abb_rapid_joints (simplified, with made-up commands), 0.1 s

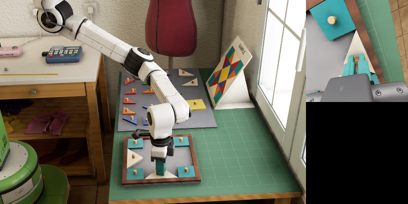R joints 15 63 80 60 -62 -85 -60, 706 -442 770, 0 0 -100, -24 -97 0, 11. Torso joints 400. Base. Camera 653 -1467 1652, 3 86 -51, 100 -5 -3
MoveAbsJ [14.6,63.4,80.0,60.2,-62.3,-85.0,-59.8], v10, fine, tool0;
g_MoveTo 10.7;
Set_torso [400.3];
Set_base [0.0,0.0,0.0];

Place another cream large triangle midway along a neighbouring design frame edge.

MoveAbsJ [14.7,63.5,80.0,60.0,-62.2,-84.9,-59.8], v10, fine, tool0;
g_MoveTo 25.7;
